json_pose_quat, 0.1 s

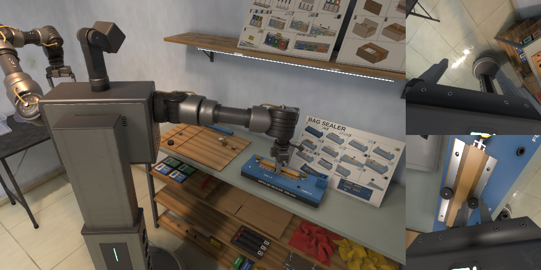R 148 -717 83, 0 0 -100, -100 5 0, 24. L 534 380 358, 0 0 -100, 0 -100 0, 110. Base. Camera -819 -331 864, 86 -2 -52, -3 -100 -1
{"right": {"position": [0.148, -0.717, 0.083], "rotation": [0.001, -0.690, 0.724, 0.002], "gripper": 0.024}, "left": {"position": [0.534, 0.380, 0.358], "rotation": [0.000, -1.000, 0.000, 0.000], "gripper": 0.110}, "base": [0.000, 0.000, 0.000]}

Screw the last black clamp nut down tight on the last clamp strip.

{"right": {"position": [0.148, -0.718, 0.085], "gripper": 0.039}, "left": {"position": [0.534, 0.381, 0.358]}}
